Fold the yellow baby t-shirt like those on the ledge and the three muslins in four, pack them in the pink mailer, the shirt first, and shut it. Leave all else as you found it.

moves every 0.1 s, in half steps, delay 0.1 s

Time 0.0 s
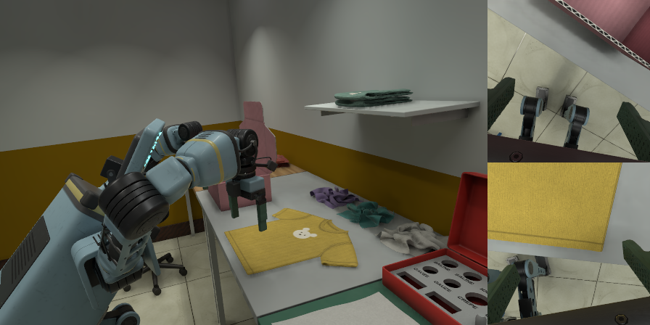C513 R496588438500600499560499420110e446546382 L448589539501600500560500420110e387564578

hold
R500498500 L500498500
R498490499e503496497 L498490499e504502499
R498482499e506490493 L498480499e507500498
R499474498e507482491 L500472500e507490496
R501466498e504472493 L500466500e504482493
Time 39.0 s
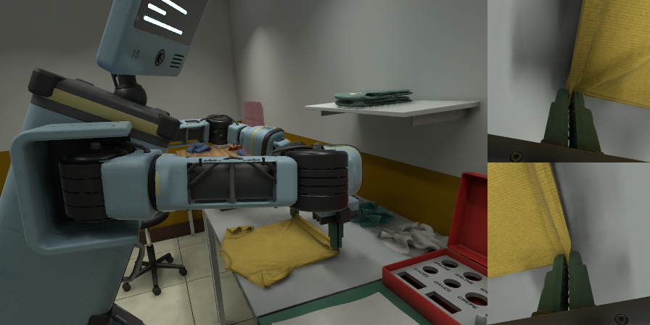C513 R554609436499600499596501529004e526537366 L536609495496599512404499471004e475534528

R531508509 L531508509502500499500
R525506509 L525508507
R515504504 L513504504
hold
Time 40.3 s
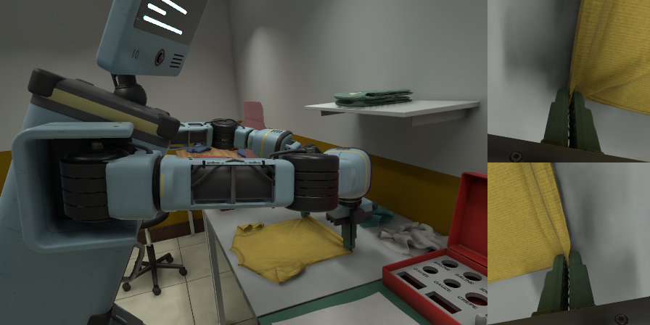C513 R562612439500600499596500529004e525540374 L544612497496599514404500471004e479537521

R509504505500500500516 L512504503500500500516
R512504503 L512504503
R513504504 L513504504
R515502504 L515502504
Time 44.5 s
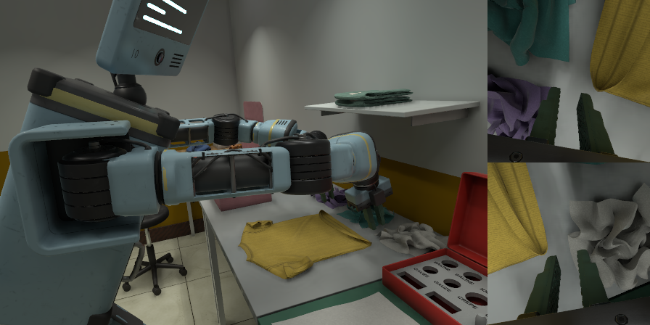C513 R584601445526596507592473528020e524535381 L566601504522595521407527476020e482533516

R472496505500500500503 L497500497498488501500
R461492506 L495500496498484501500
R457492507e506482479 L495500496496480501500
R452492509 L492502498494478500500
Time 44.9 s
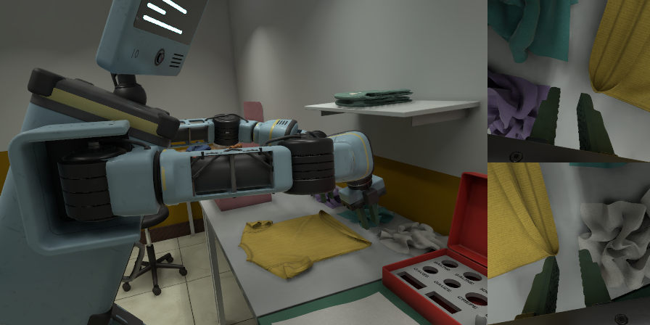C513 R579601446526596507592473528023e525534377 L565601504520596521409526468020e482533515

R445494512 L492502498493476502503
R442492513 L492502498493472502500
R440494514500500500503 L493502496493470502500
R435496517 L493502496493470502500
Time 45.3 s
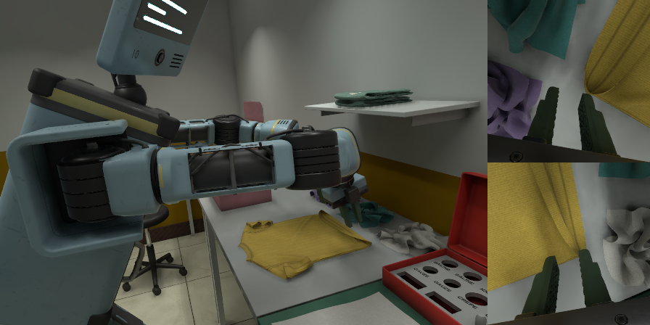C513 R568599448527596508592472528023e525530374 L564602503516597519416523451023e483534514

R433496519e500486506 L493502496493468502500
R431496522499500502500 L491502495493466502500
R431496524499500502503 L491502495493466502500
R430498526 L493504496491466504500e503498490
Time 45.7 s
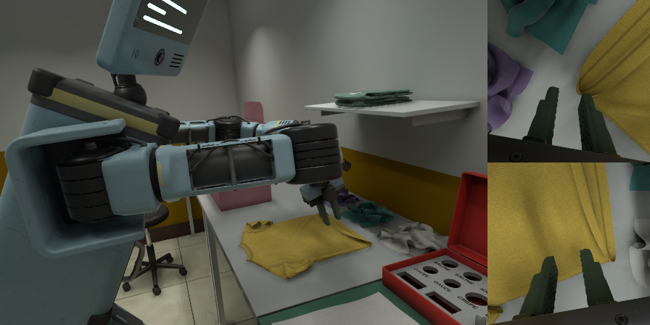C513 R553598452527596508592472528026e525528374 L562602502510598517430519431023e483534512

R430498528 L493504496491464504500
R432500529501500504500 L492502498493464502500
R433500533504500507503 L493504496494464500500
R435504534507498512500 L494504498494464500500
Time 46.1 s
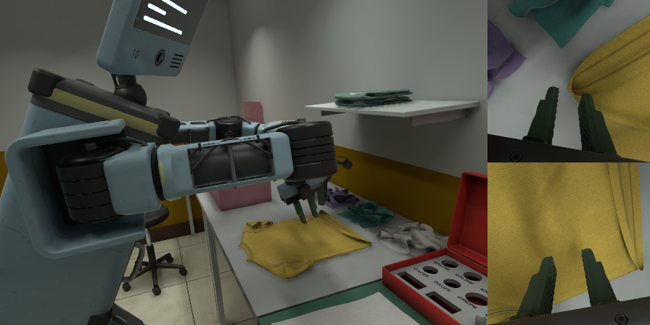C513 R538597458526596508592473528029e525528378 L560603501504599513451513414023e484535511

R434504536510498515500e496508515 L492506498494464500500
R436506536510498517500 L493506496494466500500
R439508539510498515500 L495506496494466498500
R441510540510498515500 L494506498494466498500
